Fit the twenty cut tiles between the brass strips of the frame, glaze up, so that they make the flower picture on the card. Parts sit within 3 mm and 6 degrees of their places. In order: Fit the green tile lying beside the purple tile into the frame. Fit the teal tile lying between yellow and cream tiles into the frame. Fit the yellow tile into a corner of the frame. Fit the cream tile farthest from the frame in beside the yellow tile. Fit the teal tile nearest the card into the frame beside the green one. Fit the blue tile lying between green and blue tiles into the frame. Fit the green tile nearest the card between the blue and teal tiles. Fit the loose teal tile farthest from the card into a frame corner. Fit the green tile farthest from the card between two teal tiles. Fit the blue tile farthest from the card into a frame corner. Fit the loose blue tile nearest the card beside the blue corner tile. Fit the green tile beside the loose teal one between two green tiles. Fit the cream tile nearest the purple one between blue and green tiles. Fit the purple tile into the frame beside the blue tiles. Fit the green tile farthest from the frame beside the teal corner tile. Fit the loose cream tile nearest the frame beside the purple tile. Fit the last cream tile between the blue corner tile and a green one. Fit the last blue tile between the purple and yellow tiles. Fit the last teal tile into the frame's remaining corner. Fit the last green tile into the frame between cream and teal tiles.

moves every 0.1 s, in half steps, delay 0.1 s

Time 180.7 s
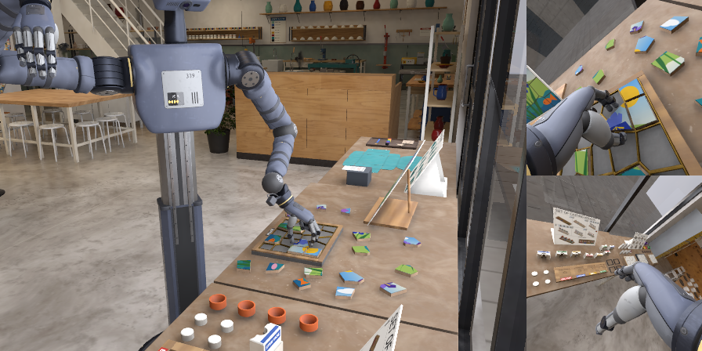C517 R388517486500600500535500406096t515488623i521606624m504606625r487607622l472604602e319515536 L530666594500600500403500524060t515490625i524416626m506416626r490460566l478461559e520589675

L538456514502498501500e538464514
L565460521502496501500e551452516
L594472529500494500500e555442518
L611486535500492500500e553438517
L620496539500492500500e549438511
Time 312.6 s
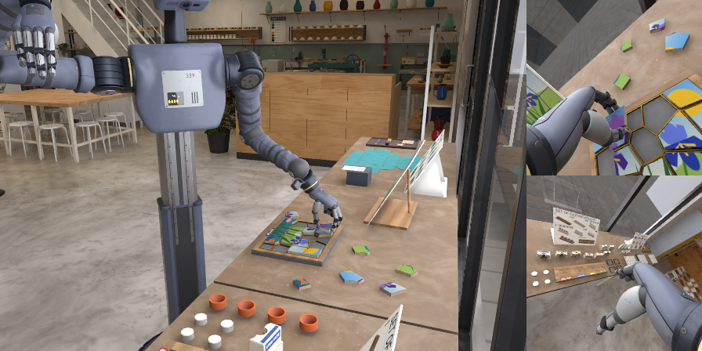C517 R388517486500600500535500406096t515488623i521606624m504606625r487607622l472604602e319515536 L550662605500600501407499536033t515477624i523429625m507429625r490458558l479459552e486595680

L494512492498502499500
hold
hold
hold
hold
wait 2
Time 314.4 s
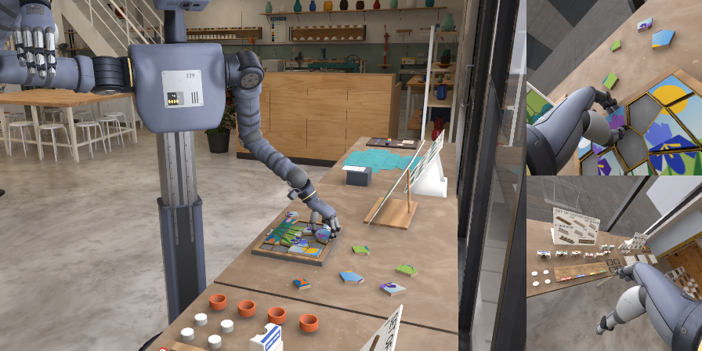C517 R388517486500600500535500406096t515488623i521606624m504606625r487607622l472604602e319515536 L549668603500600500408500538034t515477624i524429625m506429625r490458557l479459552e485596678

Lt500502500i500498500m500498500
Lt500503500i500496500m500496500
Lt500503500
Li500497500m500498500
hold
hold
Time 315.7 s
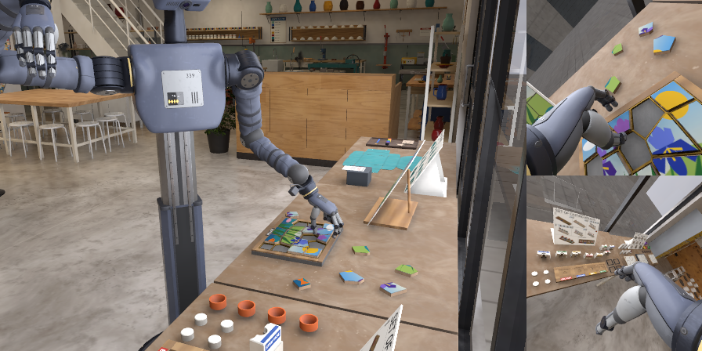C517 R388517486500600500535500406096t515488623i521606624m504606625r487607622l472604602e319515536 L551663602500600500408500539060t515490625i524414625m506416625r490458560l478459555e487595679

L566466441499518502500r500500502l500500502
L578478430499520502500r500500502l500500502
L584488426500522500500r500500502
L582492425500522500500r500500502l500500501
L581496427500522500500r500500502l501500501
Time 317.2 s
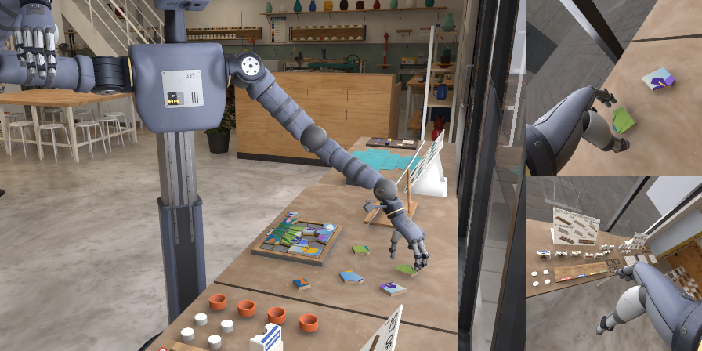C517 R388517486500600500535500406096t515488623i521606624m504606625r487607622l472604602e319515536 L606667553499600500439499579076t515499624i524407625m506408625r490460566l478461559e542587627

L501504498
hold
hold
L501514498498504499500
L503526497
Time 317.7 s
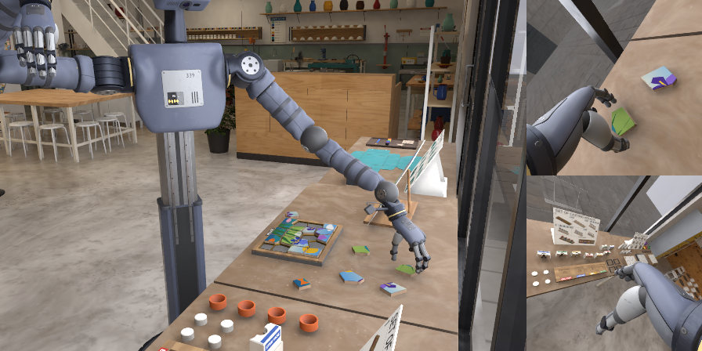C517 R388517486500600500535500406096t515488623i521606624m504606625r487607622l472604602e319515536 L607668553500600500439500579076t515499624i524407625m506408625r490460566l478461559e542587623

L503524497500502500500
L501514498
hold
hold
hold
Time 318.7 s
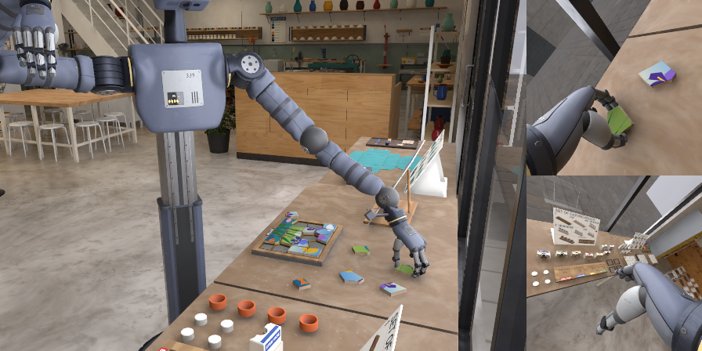C517 R388517486500600500535500406096t515488623i521606624m504606625r487607622l472604602e319515536 L607672552500600500441500580053t515488625i524420625m506419625r490460566l478461559e541586618

Lt500499500i500501500m500502500
Lt501495499i500503499m500504499r500499498l501500498
Lr500500497
Lt501492499i500504500m500504499r500500497l501500497
Lm500505499r500500497
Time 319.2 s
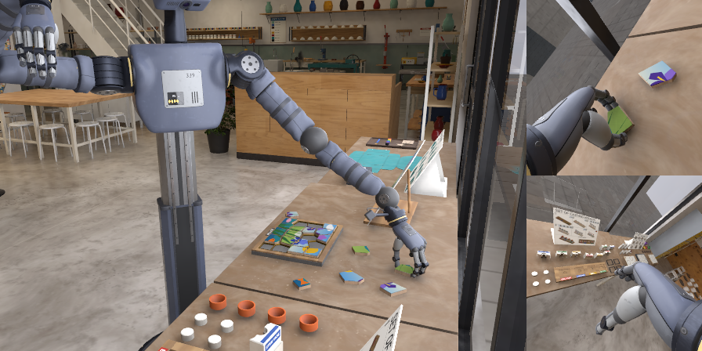C517 R388517486500600500535500406096t515488623i521606624m504606625r487607622l472604602e319515536 L607672552500600500441500580052t515488624i524421625m507420625r490460563l479461557e541586618

Lr500500497l500500498
Lt500493500r500500497l500500498
hold
L502488501t500492500r500499498l500499498
L501468504
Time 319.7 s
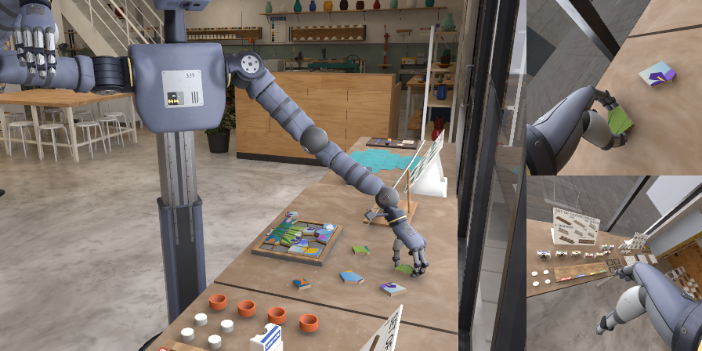C517 R388517486500600500535500406096t515488623i521606624m504606625r487607622l472604602e319515536 L607672552500600500441500580052t515488624i524422626m507421625r490460560l479461554e541586618

L503442516500494500500
L500420534500488500500r500499499l500499499
L501406551500482500500
L500406566500478500500
L499410574499474502500
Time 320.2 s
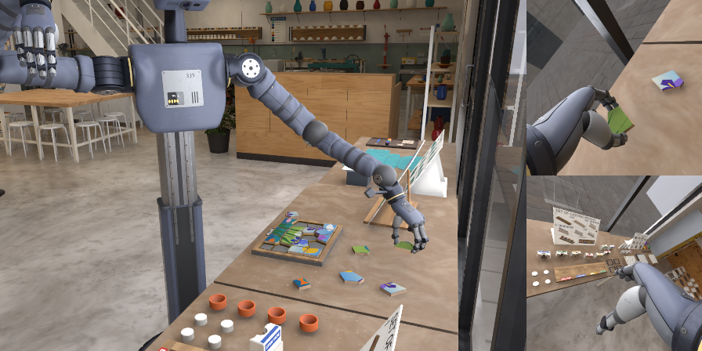C517 R388517486500600500535500406096t515488623i521606624m504606625r487607622l472604602e319515536 L608651563501600500431500572051t515488625i524422626m507421625r490458558l478459552e545583643

L499414578499470502500
L503418582499468502500
L502424584502468501500
L498430582502464501500
L495434579499458502500
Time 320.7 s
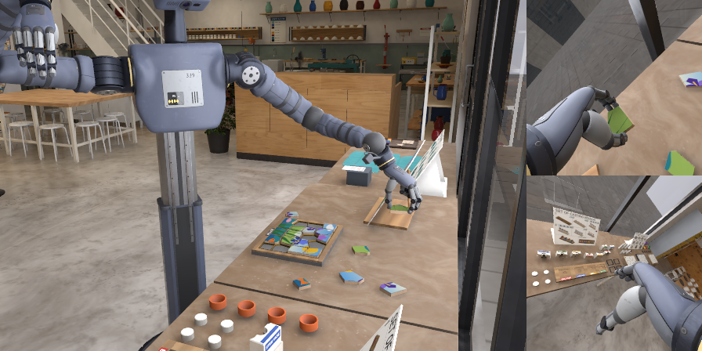C517 R388517486500600500535500406096t515488623i521606624m504606625r487607622l472604602e319515536 L607631582501600500415501552051t515488625i524422626m507421625r490458558l478459552e544575662

L489448566499454502500
L484470545501450503500
L475502517503448503500
L466530488502448501500
L455550477502450501500
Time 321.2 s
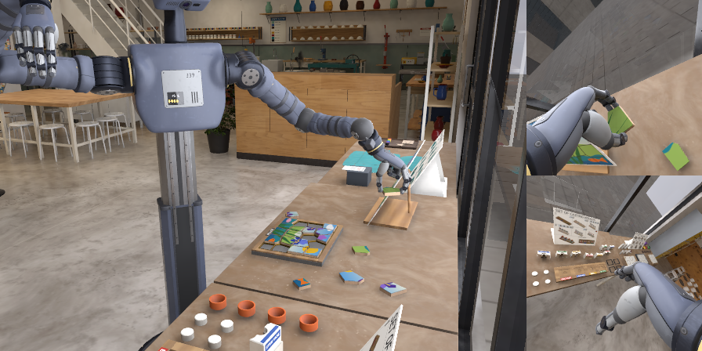C517 R388517486500600500535500406096t515488623i521606624m504606625r487607622l472604602e319515536 L601624593500600500400500505051t515488625i524422626m507421625r490458558l478459552e538580666

L443558488502450501500
L432556507500452500500
L425552526500454500500
L421548542499456502500
L420546550501458503500e440530514
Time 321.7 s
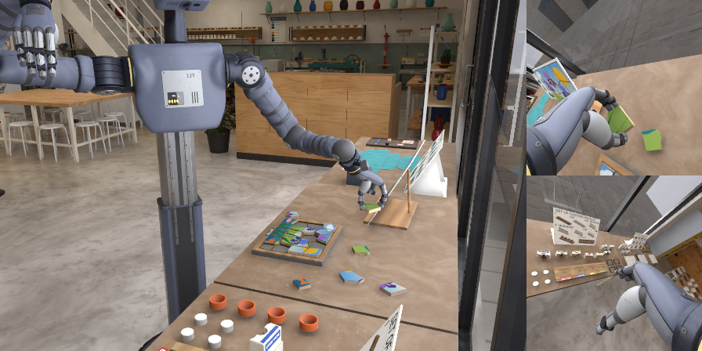C517 R388517486500600500535500406096t515488623i521606624m504606625r487607622l472604602e319515536 L583639596500600499408500461051t515488625i524422626m507421625r490458558l478459552e524594660

L420544556502460501500e437524522
L421542561502462501500e431522526
L419540565500464500500e426518529
L421536567500464500500e425512531
L421536567502464501500e423506530
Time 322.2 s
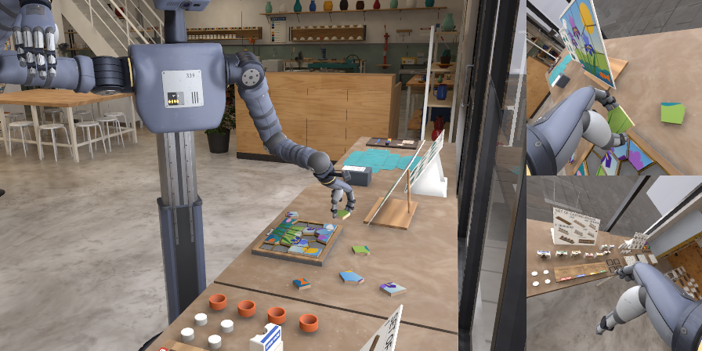C517 R388517486500600500535500406096t515488623i521606624m504606625r487607622l472604602e319515536 L561650613501600500427500431051t515488625i524422626m507421625r490458558l478459552e505599668

L421536567502466501500e422502527
L421538567499466502500e420498527
L423538566499466502500e437490533
L430534560500468500500e458482534
L439528550502472501500e478478532
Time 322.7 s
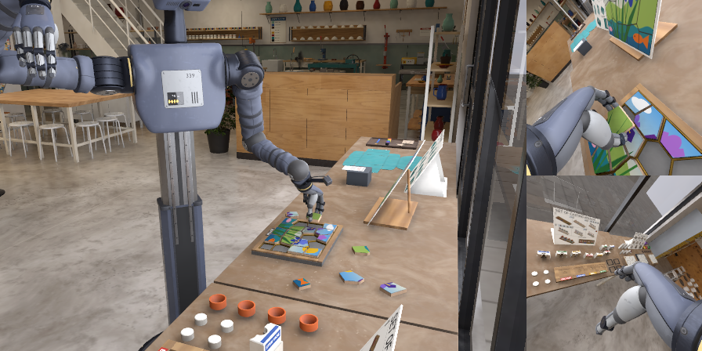C517 R388517486500600500535500406096t515488623i521606624m504606625r487607622l472604602e319515536 L542659629500600499450500413051t515488625i524422626m507421625r490458558l478459552e489598674

L454522539502480501500e492480527
L471518528500488500500e499486521
L484512515499492502500e500494511
hold
hold
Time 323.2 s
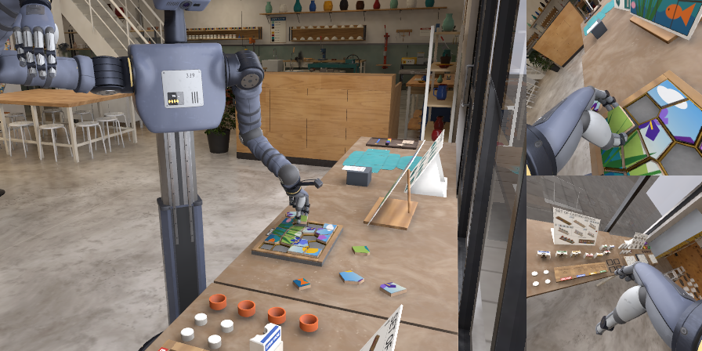C517 R388517486500600500535500406096t515488623i521606624m504606625r487607622l472604602e319515536 L533664637500600500463500407051t515488625i524422626m507421625r490458558l478459552e486594681

hold
hold
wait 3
L501502503496500501500
L501506504493500502500
L501510504490500503500
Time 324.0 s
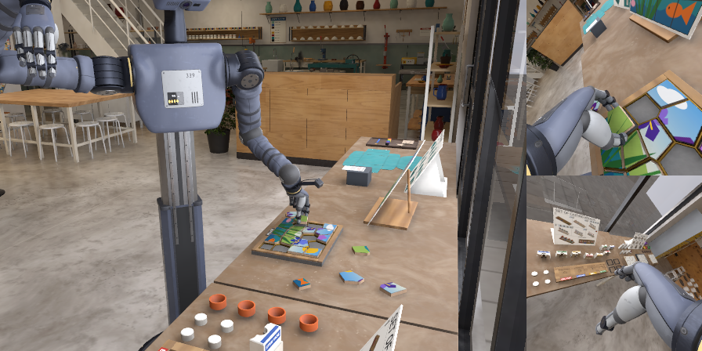C517 R388517486500600500535500406096t515488623i521606624m504606625r487607622l472604602e319515536 L533664637499600497463497407051t515488625i524422626m507421625r490458558l478459552e485593681

L501512504490500505500
L501510503
L500508500
hold
hold
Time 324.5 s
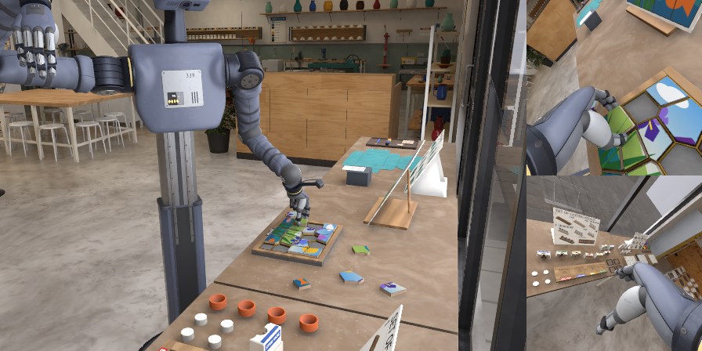C517 R388517486500600500535500406096t515488623i521606624m504606625r487607622l472604602e319515536 L533667637497600493463492407051t515488625i524422626m507421625r490458558l478459552e484593682

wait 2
Lt500496500i500502500m499502500
Lt500499500i500500501m500501500
Lt500501500i500498500m500498500
Lt500503500i500497500m500497500
Lt500504500i500496500m500496500
Lt500503500i500495500m500496500r500500502l500500502
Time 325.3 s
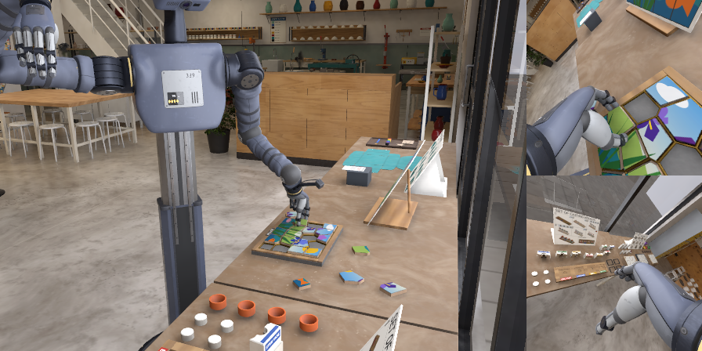C517 R388517486500600500535500406096t515488623i521606624m504606625r487607622l472604602e319515536 L533667637497600493463492407056t515490625i524419626m506418625r490458558l478459552e484593682

Lt500501500r500501504
Ll501502503
Lr500500504l501502503
Ll500500503
Lr500500502l500500503
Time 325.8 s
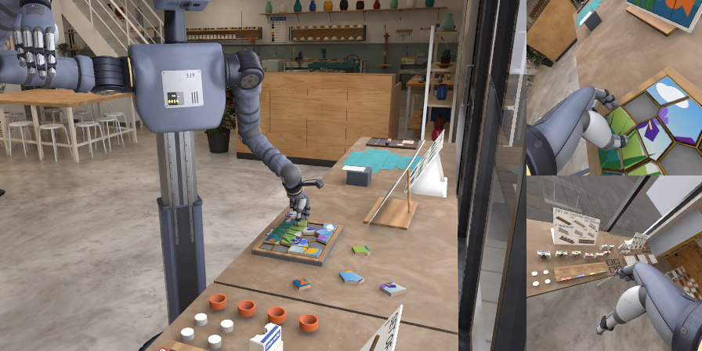C517 R388517486500600500535500406096t515488623i521606624m504606625r487607622l472604602e319515536 L533667637497600493463492407062t515492625i524415626m506415625r490459563l479461556e484593682

Lr500500502
hold
L500496500505500498500r500501501l500500501
L501486498512500496500r500501501
L499486497512500496500
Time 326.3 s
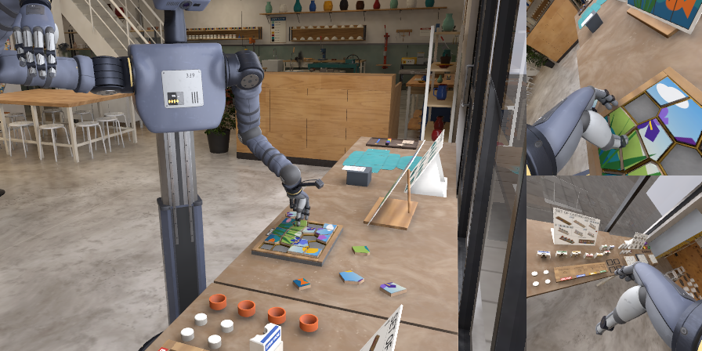C517 R388517486500600500535500406096t515488623i521606624m504606625r487607622l472604602e319515536 L533666637499600497463497407062t515492625i524415626m506415625r490460566l478461559e485594681

L498492499508500496500
L495498490
L489498471
L483500458
L480502455e502520471
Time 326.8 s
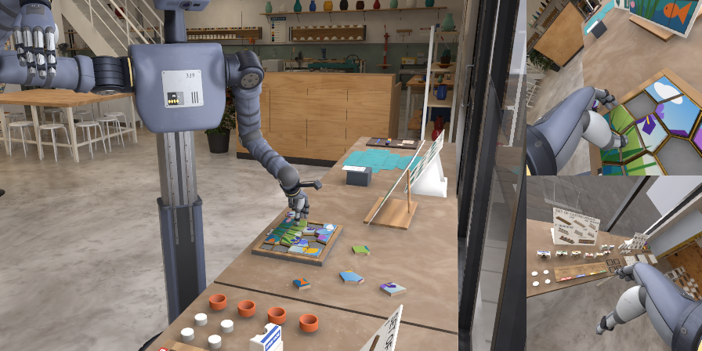C517 R388517486500600500535500406096t515488623i521606624m504606625r487607622l472604602e319515536 L531664632500600500463500407062t515492625i524415626m506415625r491460566l478461559e485597677

L485508465e504514476
L493512483
L497510497
L499506502
Lt500499500
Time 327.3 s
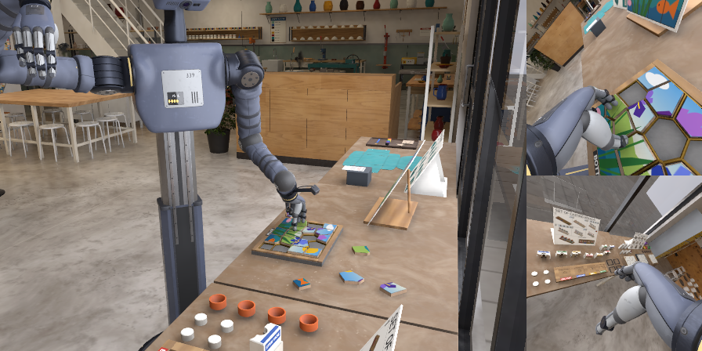C517 R388517486500600500535500406096t515488623i521606624m504606625r487607622l472604602e319515536 L529666627500600500463500407062t515492625i524415626m506415625r491460566l478461559e485599673

hold
Li499500499
Le509498503
Le528494510
Lt500499499e540490512
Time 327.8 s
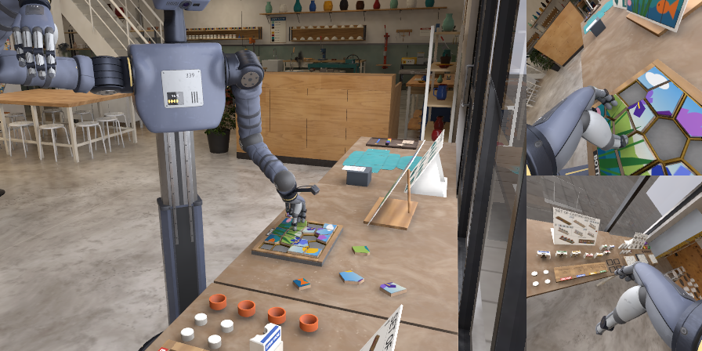C517 R387517486500600500535500406096t515488623i521606624m504606625r487607622l472604602e319515536 L529666627500600500463500407062t515492625i523415625m506415625r491460566l478461559e486599674

hold
Le516496504
Lt499499500
hold
hold
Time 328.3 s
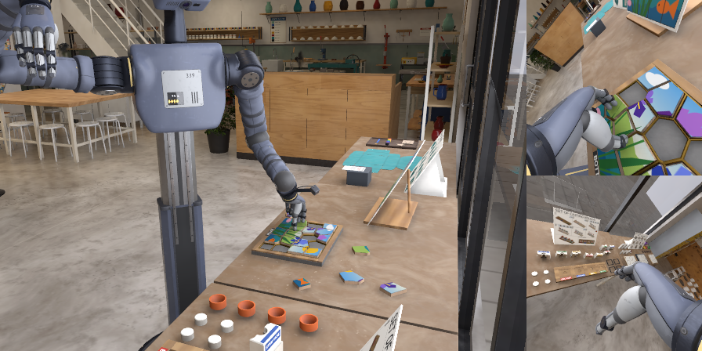C517 R388517486500600500535500406096t515488623i521606624m504606625r487607622l472604602e319515536 L529666627500600500463501407061t515491624i523415625m506415625r491460566l478461559e492597676

L498488512t499503501i501497501m500495501
L492478527499498502500t499504501
L485478554497496501500t500503500i500498500m500497500
L476486579498494499500
L469496599500492500500m500501500e464440570
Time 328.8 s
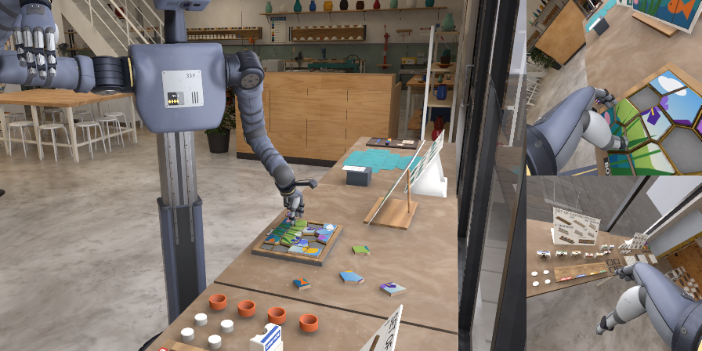C517 R388517486500600500535500406096t515488623i521606624m504606625r487607622l472604602e319515536 L526662638500600499466499406068t514494624i524412625m506411626r491460566l478461559e487591685

L468504607500490500500m500501500e463434567
L472508609500484500500e458436557
L479506605500476500500e457446542
L491502590502466501500e463464525
L504496572502456501500e472486507
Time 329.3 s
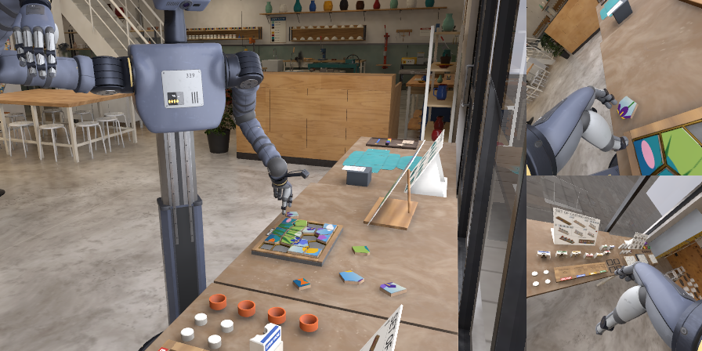C517 R388517486500600500535500406096t515488623i521606624m504606625r487607622l472604602e319515536 L519664666500600500484499401068t515494624i523412625m506412626r491460566l478461560e477576698

L515490548500446500500e482508491
L524490528500442500500e493528478
L523496506502440501500e502544465
L519506490502442501500e507552456
L510516478502452501500e507550456
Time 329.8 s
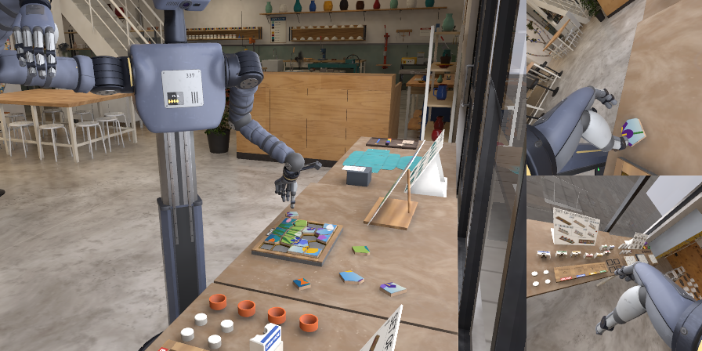C517 R388517486500600500535500406096t515488623i521606624m504606625r487607622l472604602e319515536 L524662672500600499532500405068t515494624i523412625m506412626r491460566l478461560e474580694

L503522474500464500500
L500524481500478500500
L500522489500490500500
L501514496
hold
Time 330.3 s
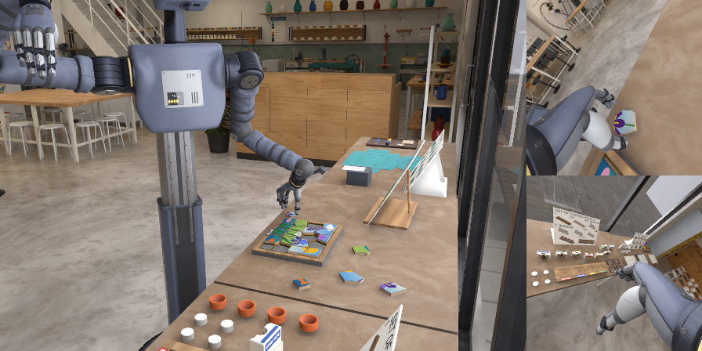C517 R388517486500600500535500406096t515488623i521606624m504606625r487607622l472604602e319515536 L525668668500600500554500416068t515494624i523412625m506412626r491460566l478461560e476590685

hold
hold
L503512499
L505524498502500501500
L503522497
L503512499
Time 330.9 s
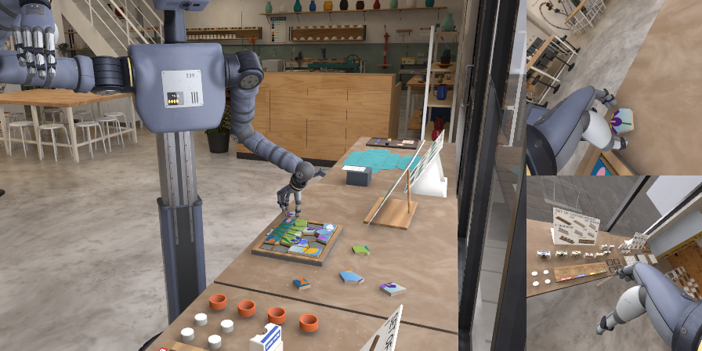C517 R388517486500600500535500406096t515488623i521606624m504606625r487607622l472604602e319515536 L525671668500600500554500416068t515494624i523412625m506412626r491460566l478461560e477592683

hold
L500502500
hold
hold
Lt500495500i500505500m500504500
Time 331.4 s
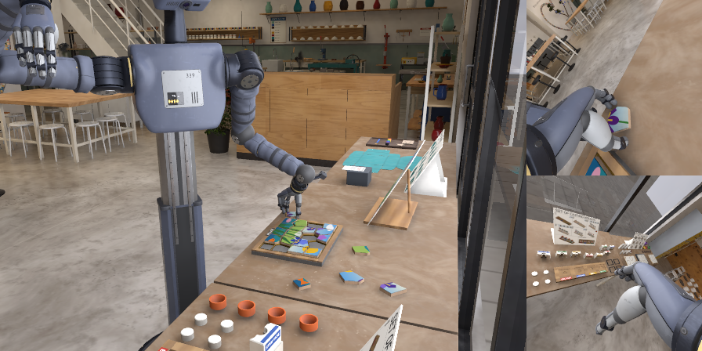C517 R388517486500600500535500406096t515488623i521606624m504606625r487607622l472604602e319515536 L526672667499600500554501416068t515494624i523412625m506412626r491460566l478461560e478592682

Lt500487500i500513500m500512500
Li500513500m500512500
Lt500489500i500510500m500511500
Lt501498500i500501500m500501499r500500499
Lt501495500i500501500m500500499r500500497l500500497
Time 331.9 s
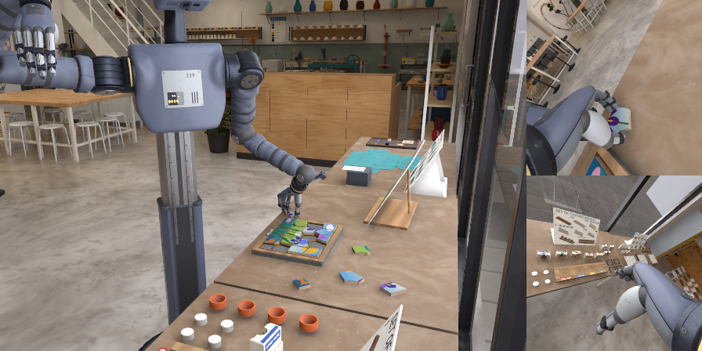C517 R388517486500600500535500406096t515488623i521606624m504606625r487607622l472604602e319515536 L526672667499600500554501416045t515484625i524424626m506424626r491460566l478461560e477592682

Lt501494499l501500497
Lt501493499i500505499m500504499r500500497
Lt500493499r500500497l501499498
Ll500500498
Lr500500497l500500498
L500496500500502500500l500500498
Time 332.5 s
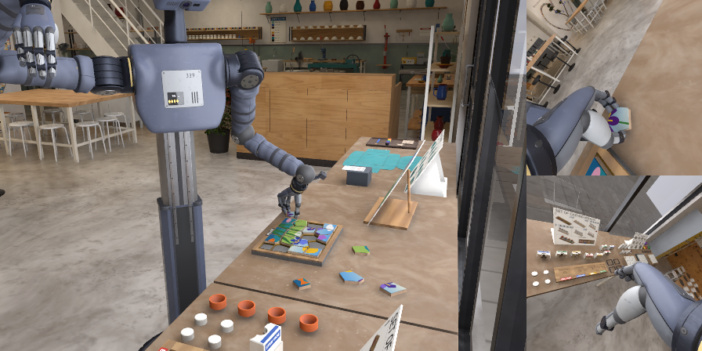C517 R388517486500600500535500406096t515488623i521606624m504606625r487607622l472604602e319515536 L526672667499600500554501416043t515483624i524424625m507424625r491460561l479460555e477592682

L501482498500506500500
L499468497501514498500r499499499l500499498
L498462493501530498500e502472530
L498464489500546500500e509464539
L499470485499558502500t501493499r500499499e515462541
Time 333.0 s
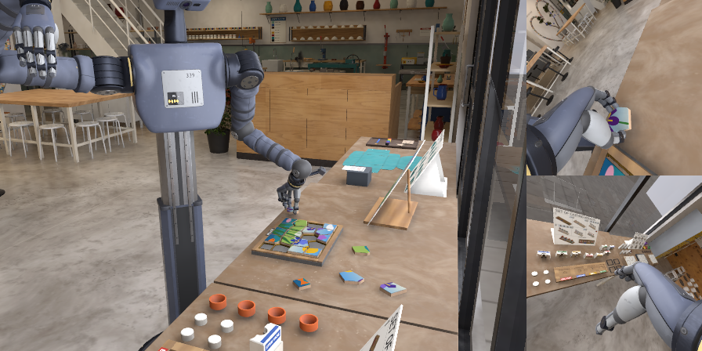C517 R388517486500600500535500406096t515488623i521606624m504606625r487607622l472604602e319515536 L525665666500600501534501406043t515483624i524424625m507424625r490459558l479459552e478587689

L498478482499564502500e517460540
L499484478500566500500e523460536
L499490474500564500500e529464532
L500494466498564499500e536470524
L502496460498564499500e540476519
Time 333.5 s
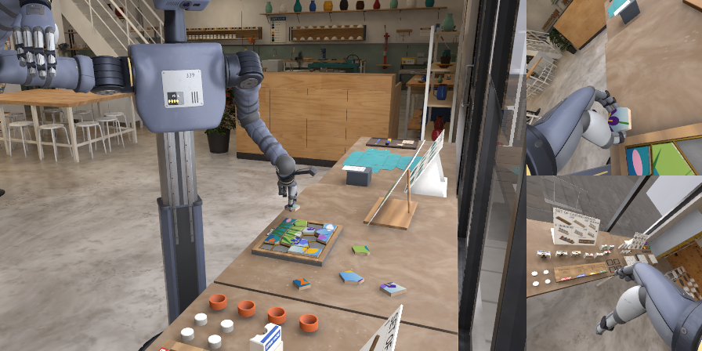C517 R388517486500600500535500406096t515488623i521606624m504606625r487607622l472604602e319515536 L525661659500600501474501403043t515483624i524424625m507424625r490459558l479459552e485577697

L504498455500562500500e543484509
L503500450499562502500e548488502
L503504444499560502500e550494497
L504506442500558500500e550500492
L505506438498558499500e551500489
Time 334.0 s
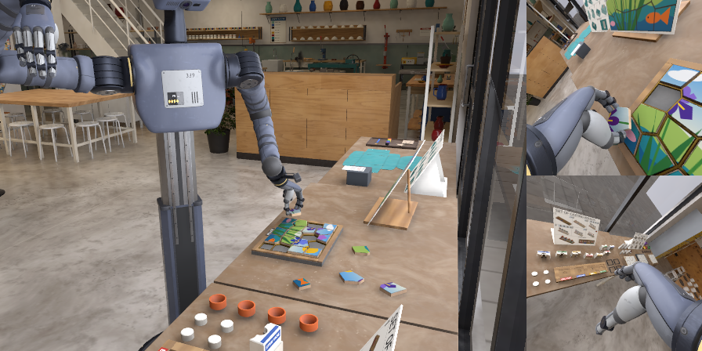C517 R388517486500600500535500406096t515488623i521606624m504606625r487607622l472604602e319515536 L526661647500600501429500429043t515483624i524424625m507424625r490459558l479459552e495575698

L506506436498558499500e552500485
L506506441500558500500e555498484
L507506445499560502500e557492484
L510506448499560502500e560486487
L511504451500562500500e562480486
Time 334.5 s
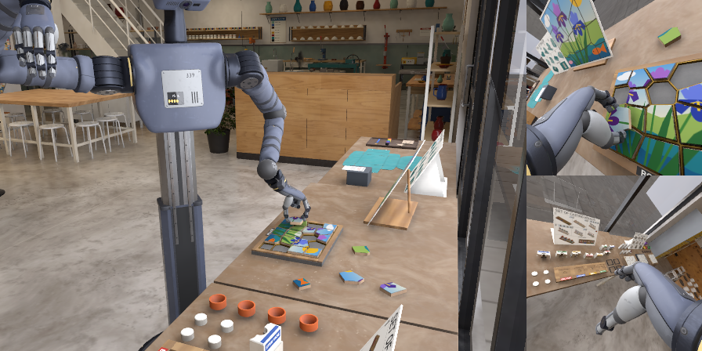C517 R388517486500600500535500406096t515488623i521606624m504606625r487607622l472604602e319515536 L528663629500600501401500484043t515483624i524424625m507424625r490459558l479459552e513574694

L512502455500562500500e565474485
L512502462499564502500e566466483
L513502464497564501500e569462480
L514500467497564501500
L515498469499564502500
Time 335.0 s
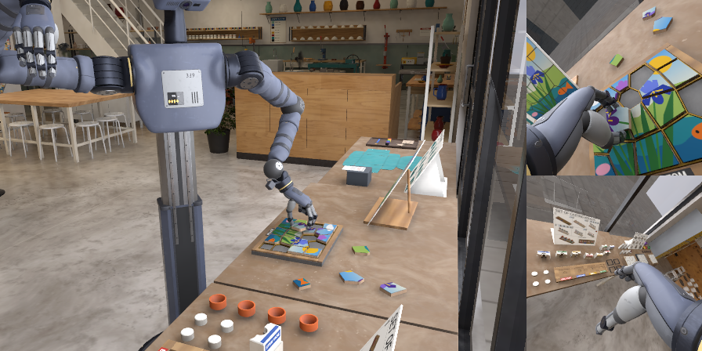C517 R388517486500600500535500406096t515488623i521606624m504606625r487607622l472604602e319515536 L531664619500600500407500537043t515483624i524424625m507424625r490459558l479459552e527568690

L516498474500566500500
L516498474500566500500
L515498476499564502500e557456461
L515498476499564502500e551460459
L515500476500562500500e543464464
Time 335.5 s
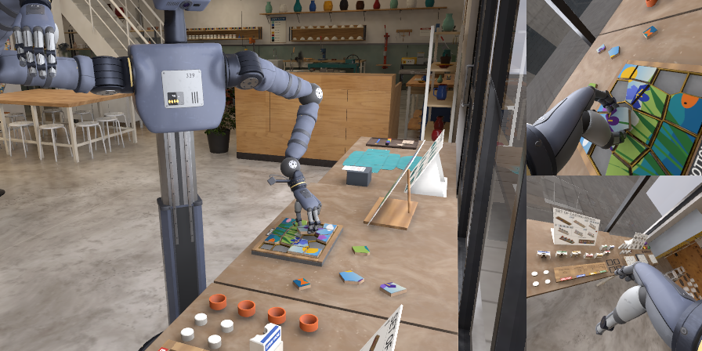C517 R388517486500600500535500406096t515488623i521606624m504606625r487607622l472604602e319515536 L536663611500600501451499587043t515483624i524424625m507424625r490459558l479459552e547554679

L514500479500554500500
L512500485499542502500
L508500490499530502500
L505502493500518500500
L501500496498508499500
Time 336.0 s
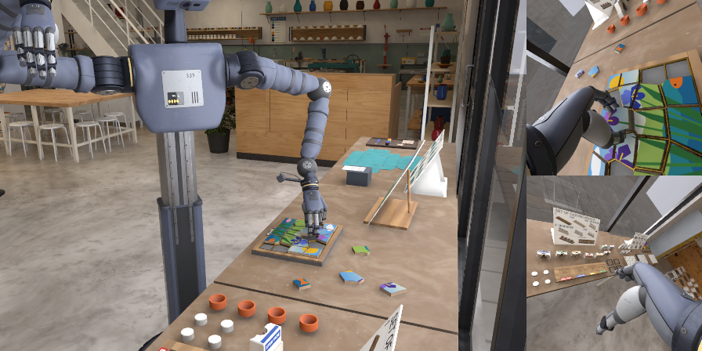C517 R388517486500600500535500406096t515488623i521606624m504606625r487607622l472604602e319515536 L538664608500600501485499599043t515483624i524424625m507424625r490459558l479459552e551550674

hold
hold
L501500498500500500500
hold
hold
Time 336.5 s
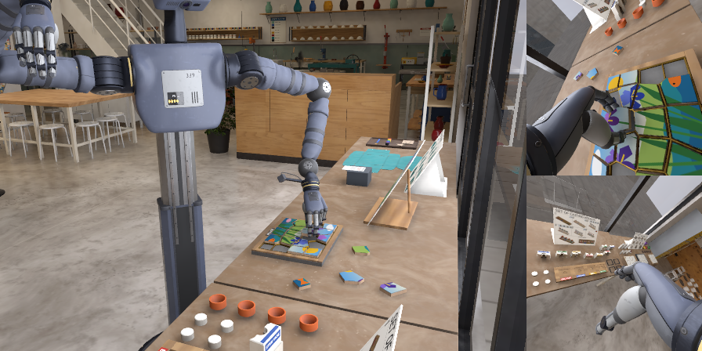C517 R388517486500600500535500406096t515488623i521606624m504606625r487607622l472604602e319515536 L538664607500600500486500599043t515483624i524424625m507424625r490459558l479459552e551550674

hold
L499502496506500502500
L502506494512500502500
L504510495516500502500
L503512497516500502500
L501510498
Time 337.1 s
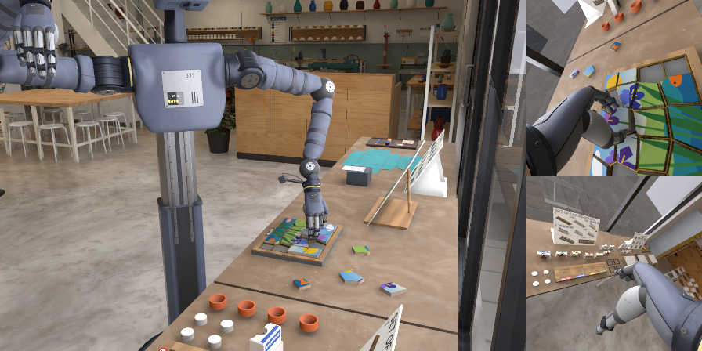C517 R388517486500600500535500406096t515488623i521606624m504606625r487607622l472604602e319515536 L539666607499600509486491599043t515483624i524424625m507424625r490459558l479459552e556550667

L499506502
hold
L498500499
hold
L501500498
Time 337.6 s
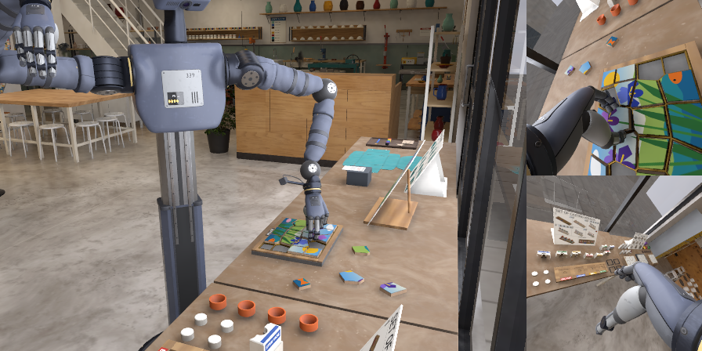C517 R388517486500600500535500406096t515488623i521606624m504606625r487607622l472604602e319515536 L539667607499599512486488598043t515483624i524424625m507424625r490459558l479459552e555550667

hold
hold
Lt500496500i499502500m500501500
Lt501500500i500501500m500501500
Lt500502500i500498500m500498500
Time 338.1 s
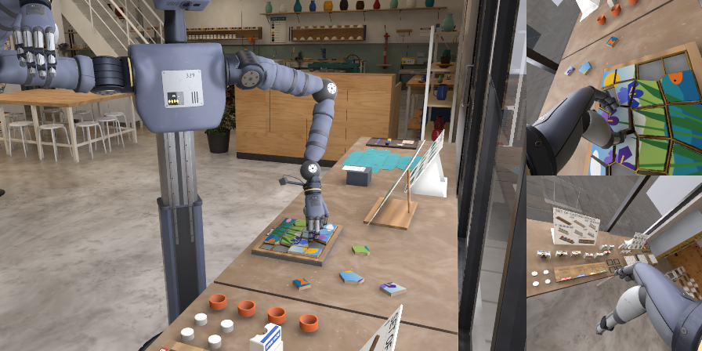C517 R388517486500600500535500406096t515488623i521606624m504606625r487607622l472604602e319515536 L539667607498599512486488598044t515483624i524424625m507424625r490459558l479459552e555551667

Lt500503500i500497500m500497500
Lt500503500i500496500m500496500
Lr500500502l500501502
Lm500498500
Lr500501506l500501505
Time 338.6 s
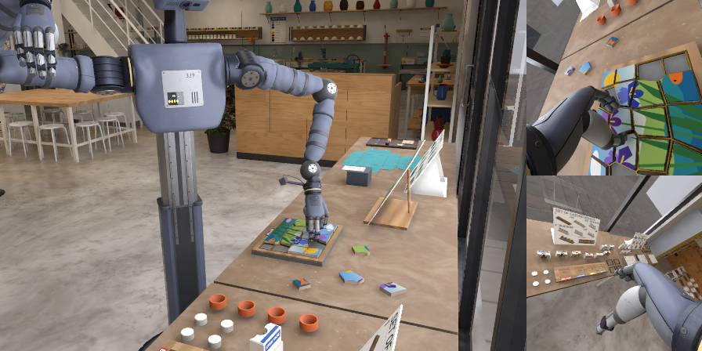C517 R388517486500600500535500406096t515488623i521606624m504606625r487607622l472604602e319515536 L539667607499599512486488598052t515487624i524420625m507420625r490459559l478460553e555550667

hold
Lr500501504l501501504
Lr500500502l500500502
Lr500500502l500500502
hold
L500496500494500500500
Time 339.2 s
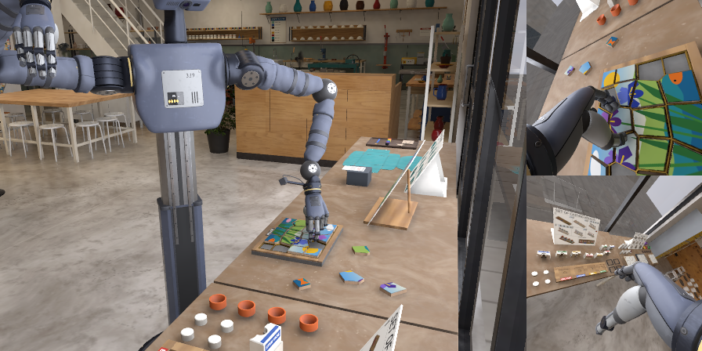C517 R388517486500600500535500406096t515488623i521606624m504606625r487607622l472604602e319515536 L539667607499599512486488598053t515487624i524419625m507419625r490460566l478461559e555550667

L497488501482500498500
L498486506480500497500e475500546
L499492508e484500526
L499496510e493496514
L496498522e491494518
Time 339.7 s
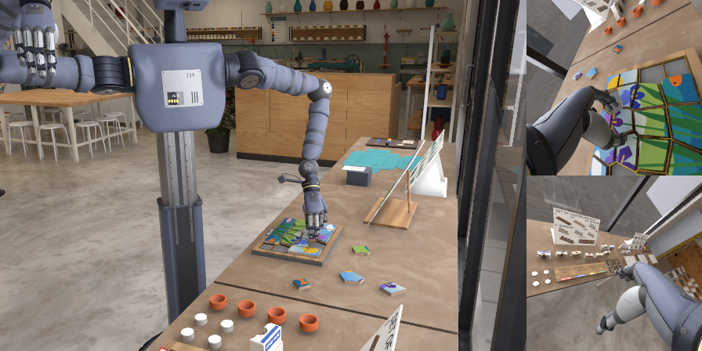C517 R388517486500600500535500406096t515488623i521606624m504606625r487607622l472604602e319515536 L538664608500600501486499599053t515487624i524419625m507419625r490460566l478461560e551550674

L492500535e487492525
L490502539e480494531
L493506531e480502525
L496512516e486510514
L499512502e492512506
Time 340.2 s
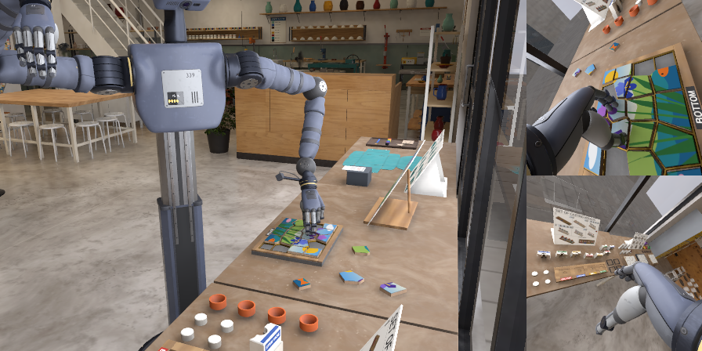C517 R388517486500600500535500406096t515488623i521606624m504606625r487607622l472604602e319515536 L537666615500600501486499599053t515487624i524419625m507419625r490460566l478461560e547550680

Le497506501
L500504500500500500500e500502500
Le501502498
Lm499499501
Li500498501
